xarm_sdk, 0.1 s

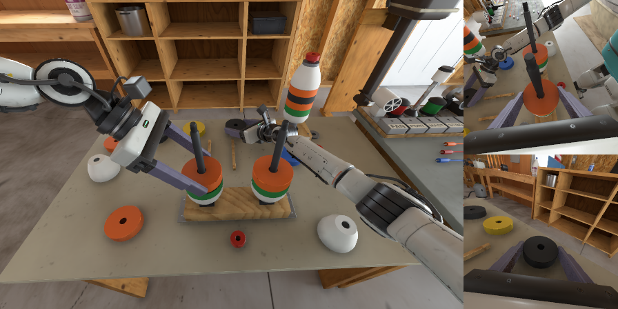R 760 -20 21, 73 54 -43, 60 -80 0, 88. L 401 67 171, 1 -65 -76, -100 -1 0, 88. Base. Head 0 46. Camera 150 0 489, 69 0 -72, 0 -100 0
right.set_servo_cartesian([760.2, -20.2, 21.0, 179.4, -64.8, 37.1])
right.set_gripper_position(586)
left.set_servo_cartesian([401.3, 66.6, 170.7, 179.8, -40.5, -89.1])
left.set_gripper_position(586)
base.move(0.0, 0.0, 0.0)
head.move(0.1, 46.4)

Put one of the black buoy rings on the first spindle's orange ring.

right.set_servo_cartesian([760.1, -20.4, 20.8, 179.4, -64.8, 37.0])
right.set_gripper_position(503)
left.set_servo_cartesian([401.3, 66.6, 167.7, 179.9, -40.3, -89.1])
left.set_gripper_position(732)
